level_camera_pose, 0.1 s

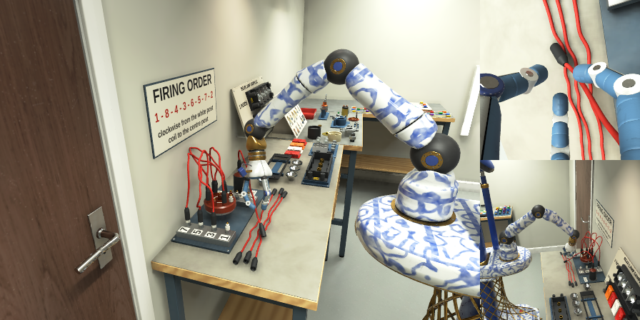R 54 526 910, 4 92 -39, -40 38 84, 30, tips 0 -23 146, 20 12 147, -19 12 147. Base. Camera 623, -1 37 93, 100 3 0
R513631478504592461460538584030t500500500i500500500m500500500 B500500500

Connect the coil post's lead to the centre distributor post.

R514633477504592461460537584030i501500500
